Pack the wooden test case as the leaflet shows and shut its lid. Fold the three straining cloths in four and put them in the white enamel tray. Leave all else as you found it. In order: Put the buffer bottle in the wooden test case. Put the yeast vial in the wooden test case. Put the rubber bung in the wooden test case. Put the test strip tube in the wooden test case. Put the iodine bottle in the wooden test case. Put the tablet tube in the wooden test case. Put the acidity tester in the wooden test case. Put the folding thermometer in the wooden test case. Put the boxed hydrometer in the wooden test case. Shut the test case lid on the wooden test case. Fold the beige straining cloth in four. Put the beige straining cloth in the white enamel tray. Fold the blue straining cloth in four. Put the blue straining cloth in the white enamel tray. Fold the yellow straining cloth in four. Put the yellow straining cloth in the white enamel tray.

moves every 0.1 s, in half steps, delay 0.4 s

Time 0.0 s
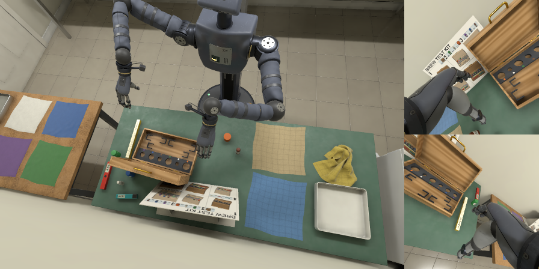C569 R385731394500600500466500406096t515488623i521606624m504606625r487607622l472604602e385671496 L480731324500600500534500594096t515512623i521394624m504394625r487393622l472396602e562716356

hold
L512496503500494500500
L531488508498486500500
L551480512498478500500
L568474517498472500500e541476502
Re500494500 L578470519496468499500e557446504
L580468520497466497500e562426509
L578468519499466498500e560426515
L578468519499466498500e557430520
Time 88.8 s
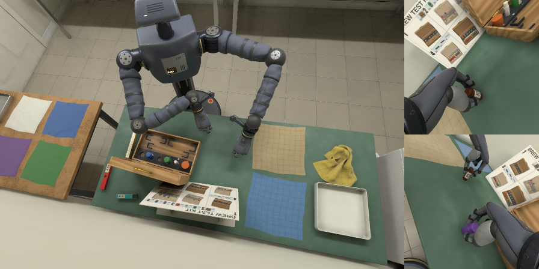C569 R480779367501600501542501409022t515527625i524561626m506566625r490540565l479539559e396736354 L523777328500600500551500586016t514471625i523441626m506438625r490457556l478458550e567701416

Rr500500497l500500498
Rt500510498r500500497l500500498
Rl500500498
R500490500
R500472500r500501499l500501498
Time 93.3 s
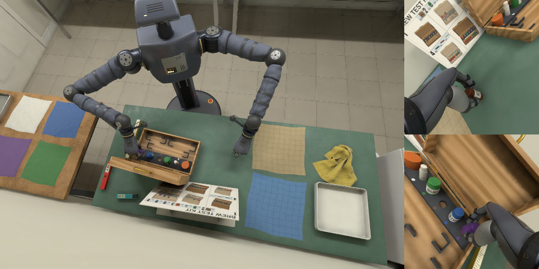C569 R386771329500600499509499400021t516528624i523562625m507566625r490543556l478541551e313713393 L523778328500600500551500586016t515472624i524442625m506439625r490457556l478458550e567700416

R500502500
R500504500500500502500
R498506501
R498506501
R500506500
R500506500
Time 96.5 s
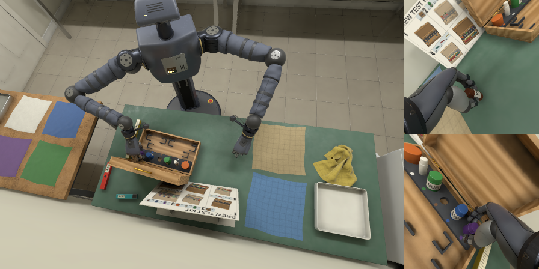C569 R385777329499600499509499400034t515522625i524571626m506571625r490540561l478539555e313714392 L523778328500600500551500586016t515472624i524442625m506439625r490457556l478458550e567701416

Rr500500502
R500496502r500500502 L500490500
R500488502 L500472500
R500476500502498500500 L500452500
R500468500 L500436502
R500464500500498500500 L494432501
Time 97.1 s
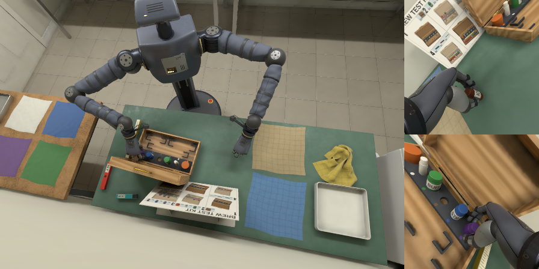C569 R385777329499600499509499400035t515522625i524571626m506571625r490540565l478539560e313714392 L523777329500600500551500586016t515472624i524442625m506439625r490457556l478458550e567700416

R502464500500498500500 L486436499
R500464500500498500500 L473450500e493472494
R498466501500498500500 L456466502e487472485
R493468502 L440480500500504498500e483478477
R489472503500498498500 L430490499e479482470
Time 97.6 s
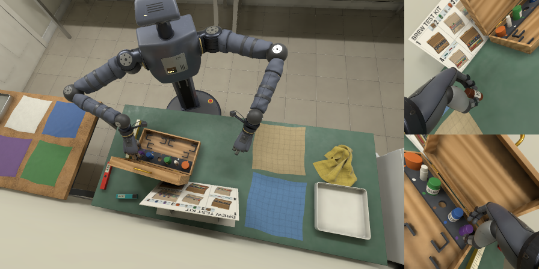C569 R385769329499600500510500401035t515522625i524571626m506571625r490540566l478539560e313712393 L523762328500600500551500586016t515472624i524442625m506439625r490457556l478458550e568696419

R484478504503494497500 L426494500500504500500e477486468
R480482507501494496500 L424496500500504502500e474486465
R474486512501494496500 L424496500500504502500e470482464
R470490513501492496500 L426496500500504500500
R466492512501492494500 L426496500500504500500
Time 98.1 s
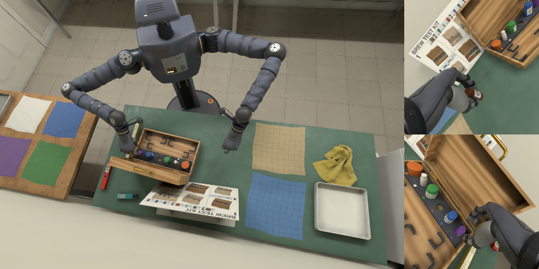C569 R384760329500600500512500401035t515522625i524571626m506571625r490540566l478539560e311710395 L508755328501600500552500585016t515472624i524442625m506439625r490457556l478458550e565689414

R466494514501492494500 L424496500500506500500
R466494514501492496500 L424496500
R468494515501492496500 L426496500500504500500e458486463
R468494515501492494500 L426496500500504500500e455486464
R466494514501492494500 L426496500500504500500e451490463
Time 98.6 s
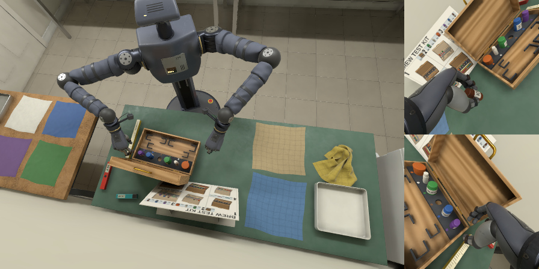C569 R376757333504600502519501402035t515522625i524571626m506571625r490540566l478539560e307705406 L487754328500600500556500583016t515472624i524442625m506439625r490457556l478458550e556685404

R466494512501492494500e494492540 L424496500500504502500e453494466
R467494510501492496500 L426496498500504502500e450494467
R467494508501492496500 L426498498500504500500
R466496506503494497500 L425498496500504500500
R464496504501494494500 L425500494500504500500
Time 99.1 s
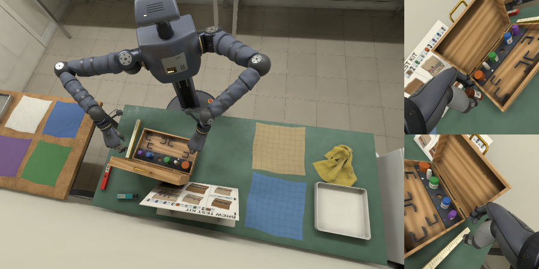C569 R367756337509600503527501404035t515522625i524571626m506571625r490540566l478539560e304699419 L466753328500600500559499581016t515472624i524442625m506439625r490457556l478458550e544682394

R465498502502492492500 L426502492498504500500
R465498502504492493500 L426502492498504500500e438502475
R465498500504492493500 L426504490500504502500e436504476
R466500496504492493500 L427504488500504502500e437508478
R465500493504492491500 L426504490500504500500
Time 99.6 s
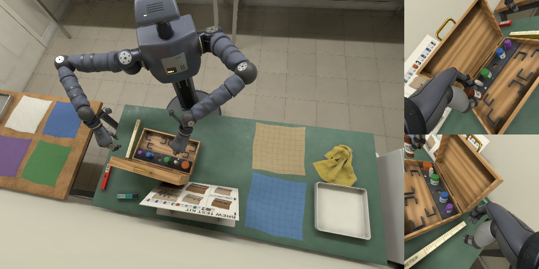C569 R357754338513599505534500406035t515522625i524571626m506571625r490540566l478539560e304697427 L445753327500600501562499578016t515472624i524442625m506439625r490457556l478458550e529682385

R465500491504492491500 L429506489500504500500
R465502491504492493500 L431508489e447544483
R466502489504492493500 L439518489498502501500e457564483
R466502489504492493500 L455534489498502500500e466572488
R467502490504492493500 L471544491500502500500e473568491
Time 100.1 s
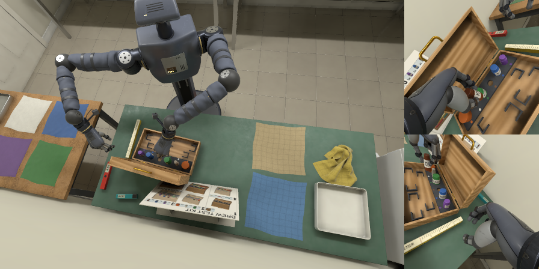C569 R348754338521597510541501409035t515522625i524571626m506571625r490540566l478539560e304697430 L424754324500600500565499576016t515472624i524442625m506439625r490457556l478458550e511684378

R469502490504494493500e500502490 L485550492e484566496
R475502494503496495500e501506488 L493548494e490562500
R483500496503496497500 L497538495e494550501
R491498496 L497524497e499534504
R496500499 Le500516502
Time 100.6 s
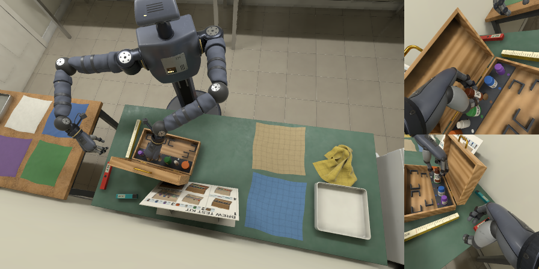C569 R338755335527595515548500412035t515522625i524571626m506571625r490540566l478539560e304700426 L411763322500600501567499574016t515472624i524442625m506439625r490457556l478458550e499700374

L500500500
hold
R500498500
hold
hold
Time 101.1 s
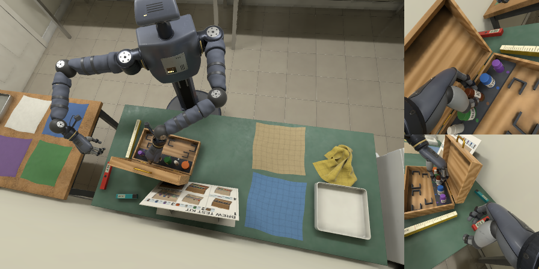C569 R335755334529594517550501413035t515522625i524571626m506571625r490540566l478539560e304701424 L410770321500600500567500574016t515472624i524442625m506439625r490457556l478458550e498712375

L501500502498500500500
L501502502e502510500
L502504500496500499500e505520503
L501506502496500501500e504518501
R502500500500500498500 L500506502e502510500
L500506500498500500500e501510502
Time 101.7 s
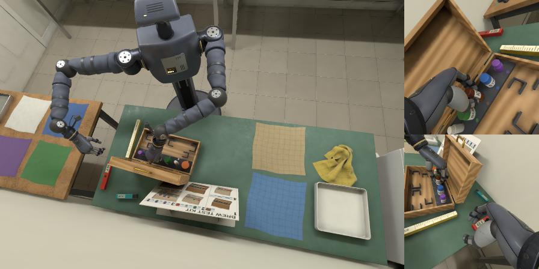C569 R335755334529594517550501413035t515522625i524571626m506571625r490540566l478539560e304701424 L410770321500600499567500574016t515472624i524442625m506439625r490457556l478458550e498712375

L500504500
L501506502
L502506500
L500506500e500512502
L500506500e498516501
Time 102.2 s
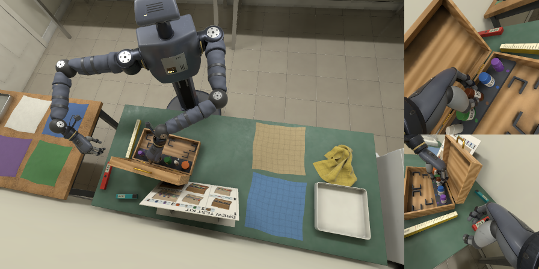C569 R335755334530594517550501413035t515522625i524571626m506571625r490540566l478539560e304701424 L410772321500600497567502574016t515472624i524442625m506439625r490457556l478458550e499716375

L500506500e498516501
L500504500e498514501
L500504502e498512501
L502506500e501508502
L502506500e500502500
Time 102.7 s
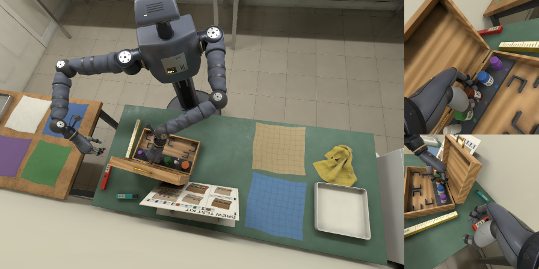C569 R335755334530594518550501413035t515522625i524571626m506571625r490540566l478539560e304701424 L410774321501600497567502574016t515472624i524442625m506439625r490457556l478458550e499718375

hold
hold
hold
L500500500t501493499i499505499m500503499
Lt500501500i500501500m500501500
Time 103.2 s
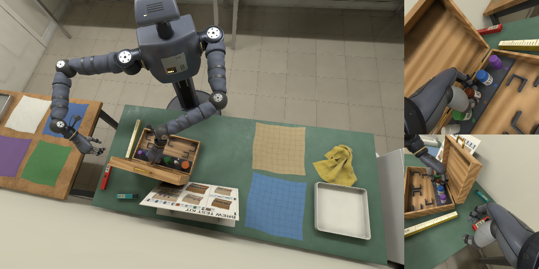C569 R335755334529594517550501413035t515522625i524571626m506571625r490540566l478539560e304701424 L410775321501600497567502574016t515472624i524442625m506439625r490457556l478458550e499721376

Lt500501500i500499500m500498500
Lt500502500i500497500m500497500
Lt500503500i500496500m500496500
Lt500505500i500490500m500493500r500501502l500501501
Lt500502500r500503503l501502505
Lr500502506l500501504
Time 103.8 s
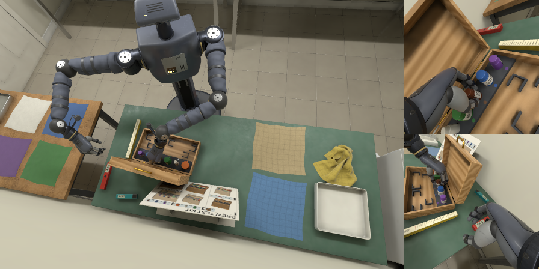C569 R335755334529594517550501413035t515522625i524571626m506571625r490540566l478539560e304701424 L410775321501600497567502574019t515474624i524441626m506438625r490457556l478458550e498721376

Li499498500r500501504l501502504
Ll501501504
Lr500500502l501501504
Lr500500502
Lr500500502
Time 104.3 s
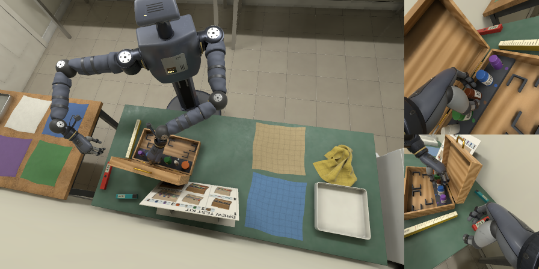C569 R335755334529594517550501413035t515522625i524571626m506571625r490540566l478539560e304701424 L410775321500600497567502574032t515477624i524431626m506430625r490460559l478460554e498721376

Lr500500502l500500501
Lr500500502
R499500494500502502500t500497500i500504500m501504500 L500492502r500500502
R498502481500504502500 L501476502502500500500
R498506467500508502500m500503500 L502458500
R499510454501512504500 L502444499502500500500
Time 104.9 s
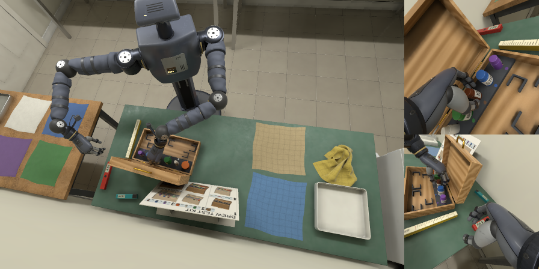C569 R335755334529594517550501413035t515522625i524571626m506571625r490540566l478539560e304701424 L410775321500600497567502574032t515477624i523430626m506430625r490460565l479461559e498721376

R499510446501514504500 L504438501504500501500
R497510444499514504500 L508438502504502501500
R497508446499514506500 L519448507
R499508446501514506500 L533460510502502500500
R499508446501516504500 L547472511e545482503
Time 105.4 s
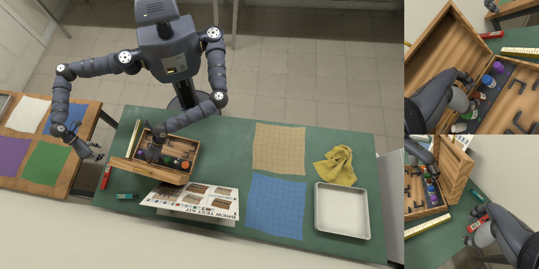C569 R334756325528595516543502410041t515519625i524575626m506575625r490540566l478539560e304702418 L410765321500600498567501574032t515477624i523430626m506430625r490460566l479461560e499717375

R499508446499516504500 L559482512500502498500e558486508
R499508446499514506500 L564488516500504498500e561492511
R501510447499514506500 L564488516502504500500
R505510448499514504500 L565488514502504500500
R506510450501514504500 L564490516500504500500
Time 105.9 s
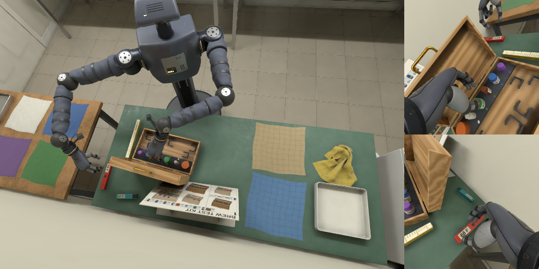C569 R334759310527596512530504405041t515519625i524575626m506575625r490540566l478539560e307705406 L419753323500600500568500573032t515477624i523430626m506430625r490460566l479461560e507711375

R512510451501514504500 L564488516
R517512455499512504500 L564488516500502500500
R523514456499510504500 L565490514502504500500
R527514457501508504500 L565490512e551496527
R530514460501508502500 L565492512500504498500e551492529
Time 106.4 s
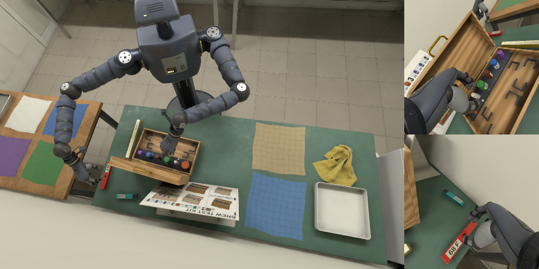C569 R334762295524597510517506402041t515519625i524575626m506575625r490540566l478539560e312708394 L437750327500600500570500571032t515477624i523430626m506430625r490460566l479461560e524710380

R536516463501508502500 L565494512500508498500e548494530
R538516464501508502500e528498462 L566494510500508500500
R540514462501508502500e532500461 L566492508500508500500
R542512465501508502500e532504462 L566494508502508500500
R543516469501506502500 L566496508502508500500
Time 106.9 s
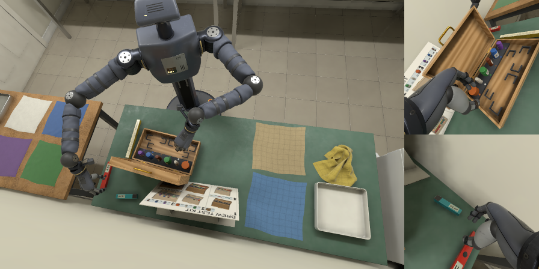C569 R341766283522597508508507401041t515519625i524575626m506575625r490540566l478539560e318711383 L455748331500600500573500568032t515477624i523430626m506430625r490460566l479461560e540709387

R544514472500504502500 L566498508500508500500
R547514475 L564494507500508500500
R546512480 L562496509500506500500
R541510485 L556496506500506500500
R536508488 L544496505500506498500
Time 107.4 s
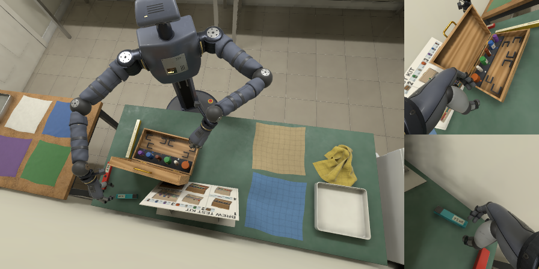C569 R353770273521597509501509400041t515519625i524575626m506575625r490540566l478539560e327712373 L473746333500600500578500562032t515477624i523430626m506430625r490460566l479461560e552710397

R527506490 L534498504500504498500e514494518
R516504494 L522498503500502500500
hold
hold
hold
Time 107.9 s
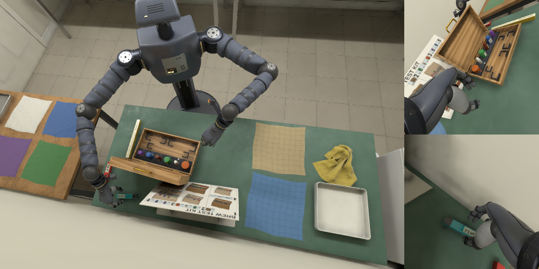C569 R364773269521598508501508400041t515519625i524575626m506575625r490540566l478539560e334714366 L488745335500600500582500558032t515477624i523430626m506430625r490460566l479461560e560712405

hold
R501504502
R501510502500502500500
R500518502
R501522502
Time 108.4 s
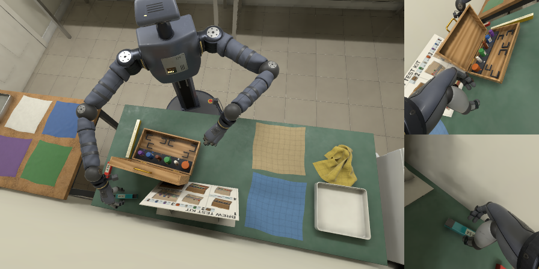C569 R365774268521598508501508400041t515519625i524575626m506575625r490540566l478539560e336713365 L490745335500600500582500557032t515477624i523430626m506430625r490460566l479461560e561711407

R501522502502500500500
R501522502
R500522502
R500522500
R500516500
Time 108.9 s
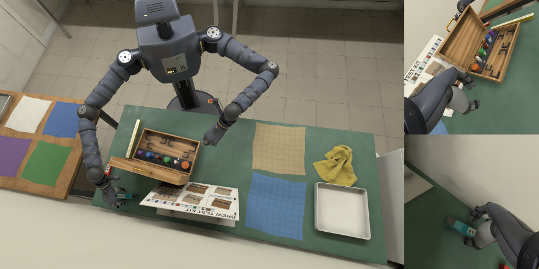C569 R366778269521597508500509400041t515519625i524575626m506575625r490540566l478539560e336715365 L490745335500600500582500557032t515477624i523430626m506430625r490460566l479461560e561711407

R502510500
R500504500
hold
hold
Rt500506500i500495500m500496501
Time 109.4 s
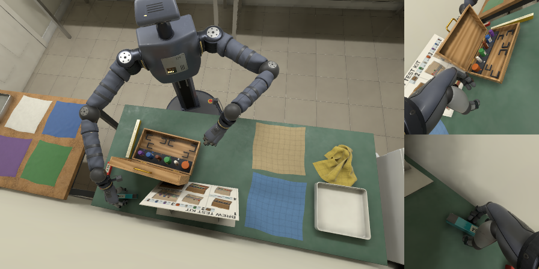C569 R366783269520597509500509400041t515519625i524575626m506575625r490540566l478539560e337717365 L490745335500600500582500557032t515477624i523430626m506430625r490460566l479461560e561711407

Ri500494500m500496501
Rt500506500i500494500m500495500
Rt500506500i500494500m500494500
Ri500494500m500494500
Rt500505500i499494500m500495500
Rt499500500i499498500m500495500
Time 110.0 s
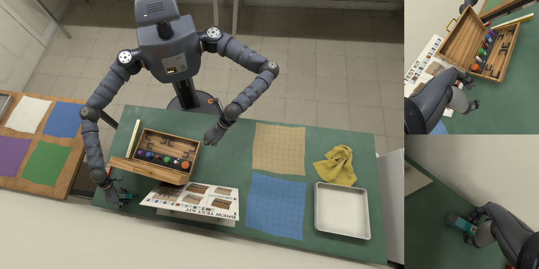C569 R366783269520597509500509400032t515524625i524570626m506572626r490540566l478539560e337718365 L490745335500600500582500557032t515477624i523430626m506430625r490460566l479461560e561711407

Rm500497500
Rt500509498i500495499m500497499r500500499
Rt501516496i499492498m500496498r500500497l501501498
Rt502521494i499490497m500493497
Rm500493497r500500497l501501497
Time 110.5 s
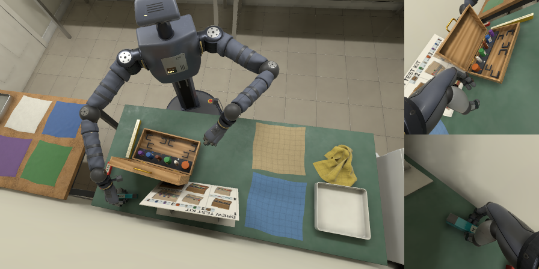C569 R366784269520597509500509400022t515527625i524564626m506564626r490540566l478539560e337718365 L490745335500600500582500557032t515477624i523430626m506430625r490460566l479461560e561711407

Ri499490497m500492497r500500497
Rr500500497l500500498
Rr500500497l500500498
hold
Ri498490497r500501497l500501498
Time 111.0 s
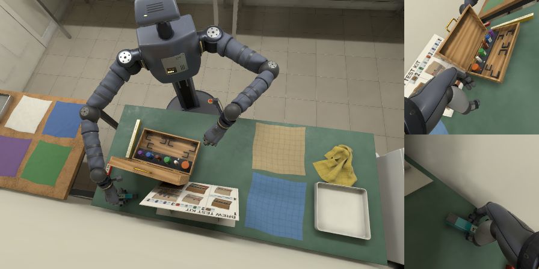C569 R366784269520597509500509400019t515529625i524563626m507564625r490540563l479540557e337718365 L490745335500600500582500557032t515477624i523430626m506430625r490460566l479461560e561711407

hold
R500490500l500501498e500490502 L500490500e500488500
R500474500t503519494r499501498l500501498e500474502 L500474500e500472500
R500458500e498462501 L500458500e498460500
R500452502e498460501 L501454502e499462498
R500454502r500502499e498460501 L500456502e498462500
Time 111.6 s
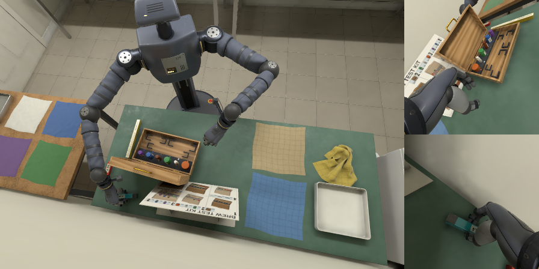C569 R366784269520597509500509400019t515529625i524563626m507564625r490541558l479541553e337718365 L490745335500600500582500557032t515477624i523430626m506430625r490460566l479461560e561711407

R500462500e500462500 L500462500e500462500
R502474500e502468499 L500476500e500468500
Re502482499 L500490500e500482502
hold
hold
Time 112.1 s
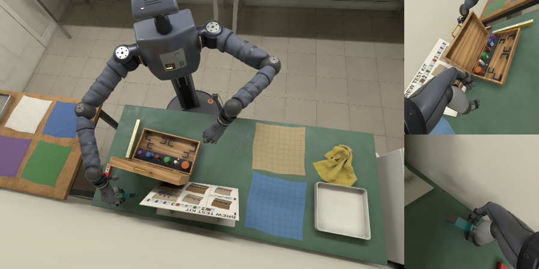C569 R366773269521597509500509400019t515530625i524563626m507564625r490542556l478542551e337708365 L490735335500600500582500557032t515477624i523430626m506430625r490460566l479461560e561701407

hold
R498498500
R494498501
R480498505
R462496513
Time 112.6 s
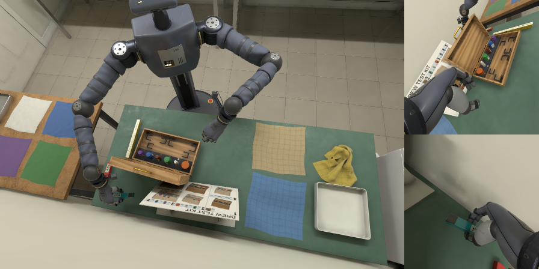C569 R366770269520597509500509400019t515530625i524563626m507564625r490543556l478542551e337704365 L490732335500600500582500557032t515477624i523430626m506430625r490460566l479461560e561697407

R444494519
R432492525
R435490531499498498500
R439488539499496498500
R442484543499494498500
